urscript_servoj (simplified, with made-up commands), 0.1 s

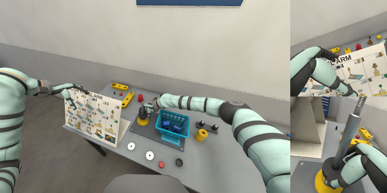R joints 73 33 -87 74 123 -32 5, 500 28 81, -34 34 -87, 70 71 0, 34, tips 13 9 104, 13 73 105, 5 38 53. L joints 23 49 20 123 114 -121 75, 419 310 309, -3 -42 -91, -100 9 0, 81, tips 13 10 103, 18 -89 104, 3 -90 105. Torso joints 299. Base. Head 2 40. Camera 116 4 631, 72 2 -70, 3 -100 0
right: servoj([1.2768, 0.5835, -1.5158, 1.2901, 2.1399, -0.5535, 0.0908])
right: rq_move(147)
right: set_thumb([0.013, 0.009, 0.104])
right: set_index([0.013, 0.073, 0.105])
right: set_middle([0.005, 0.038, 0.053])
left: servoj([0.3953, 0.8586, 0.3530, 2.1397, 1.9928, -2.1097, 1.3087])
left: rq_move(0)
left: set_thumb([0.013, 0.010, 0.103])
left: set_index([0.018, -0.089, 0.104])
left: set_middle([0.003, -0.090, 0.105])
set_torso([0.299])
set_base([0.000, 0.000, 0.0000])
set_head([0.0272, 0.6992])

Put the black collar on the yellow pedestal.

right: servoj([1.2776, 0.5853, -1.5194, 1.2935, 2.1353, -0.5492, 0.0940])
right: rq_move(194)
right: set_thumb([0.013, 0.017, 0.104])
right: set_index([0.013, 0.063, 0.105])
left: servoj([0.3960, 0.8584, 0.3518, 2.1399, 1.9921, -2.1096, 1.3094])
set_base([0.000, 0.000, 0.0001])
